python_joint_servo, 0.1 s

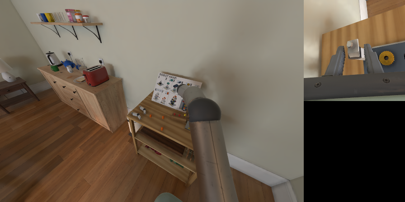R joints -36 46 -13 72 -42 71 144, 666 152 979, 31 -68 -66, -90 0 -43, 32. Torso joints 463. Base. Camera 7 193 1486, 67 39 -63, 51 -86 0
arm.servo_j([-0.634, 0.797, -0.230, 1.253, -0.731, 1.246, 2.514])
arm.gripper.move(0.032)
torso.move(0.463)
base.move(0.000, 0.000, 0.000)

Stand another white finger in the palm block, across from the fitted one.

arm.servo_j([-0.654, 0.779, -0.217, 1.232, -0.709, 1.284, 2.501])
